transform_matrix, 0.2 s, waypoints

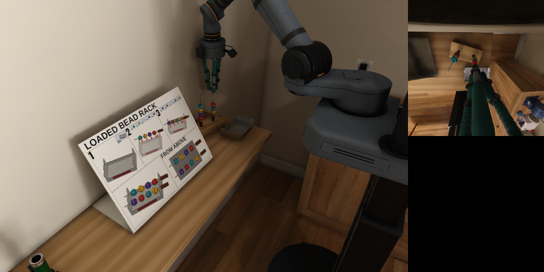R 603 -101 188, -1 0 -100, 68 -73 0, 19. Base. Camera 17 854 724, 45 -68 -57, -84 -54 -2
matrix: 0.730 0.683 -0.005 0.603 0.683 -0.730 -0.002 -0.101 -0.006 -0.002 -1.000 0.188; gripper: 0.019
base: 0.000 0.000 0.000

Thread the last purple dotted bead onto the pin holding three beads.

matrix: 0.730 0.683 -0.002 0.604 0.683 -0.730 -0.003 -0.101 -0.003 0.001 -1.000 0.157; gripper: 0.014
